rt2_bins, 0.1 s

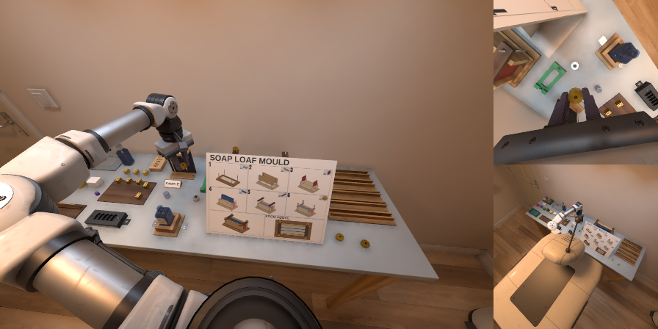R 692 289 1051, -1 0 -100, -85 53 1, 25. Base. Camera 252 8 1487, 73 7 -68, 10 -100 0

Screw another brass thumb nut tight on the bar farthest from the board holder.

0 137 109 131 128 128 153 254 128 128 128
